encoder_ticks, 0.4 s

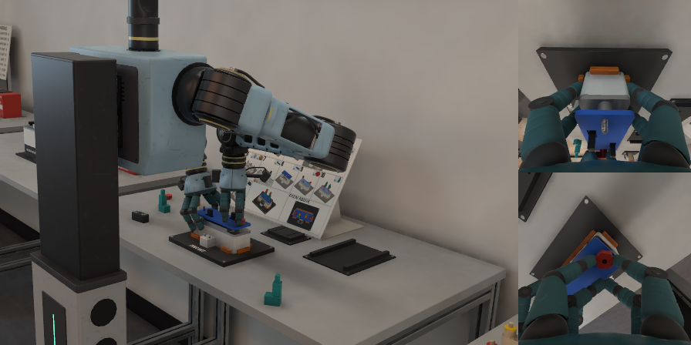R joints 67 16 -93 110 -114 89 50, 320 22 916, 0 0 -100, -71 -70 0, 19, tips 19 -17 130, 19 18 130, -19 5 126, -19 -5 127. L joints 70 62 -107 125 -111 49 66, 333 142 868, 0 -34 -94, 100 1 0, 52, tips 18 34 131, 19 -34 131, -19 -34 131, -19 34 131. Torso joints 771. Base. Camera -663 -1141 1422, 66 71 -25, 74 -67 4
2808,2228,989,3301,748,3063,2621,19,19,-17,130,19,18,130,-19,5,126,-19,-5,127,2849,2758,826,3467,789,2611,2795,52,18,34,131,19,-34,131,-19,-34,131,-19,34,131,771,0,0,2048

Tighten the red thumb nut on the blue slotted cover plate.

2833,2239,966,3319,762,3041,2423,5,19,-15,129,19,13,129,-19,3,125,-19,-3,125,2849,2758,827,3466,793,2610,2794,36,18,15,128,20,-3,121,-18,-3,121,-18,6,123,771,0,0,2048
